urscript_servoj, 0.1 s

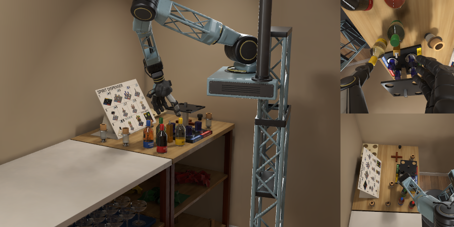R joints -35 63 -55 129 -117 -34 149, 474 -179 180, -21 -29 -94, 83 -56 -1, 114, tips 0 -76 176, 30 56 178, 0 61 178, -30 57 178. Torso joints 708. Base. Camera -311 2367 827, 28 -93 -24, -96 -29 1
servoj([-0.6096, 1.1019, -0.9610, 2.2494, -2.0438, -0.5892, 2.5984])
rq_move(64)
set_thumb([0.000, -0.076, 0.176])
set_index([0.030, 0.056, 0.178])
set_middle([0.000, 0.061, 0.178])
set_ring([-0.030, 0.057, 0.178])
set_torso([0.708])
set_base([0.000, 0.000, 0.0000])

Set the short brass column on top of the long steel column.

servoj([-0.6173, 1.1405, -0.9500, 2.2332, -2.0293, -0.5931, 2.6399])
rq_move(99)
set_thumb([0.000, -0.064, 0.176])
set_index([0.030, 0.045, 0.178])
set_middle([0.000, 0.049, 0.178])
set_ring([-0.030, 0.045, 0.178])
set_base([0.000, 0.000, 0.0002])
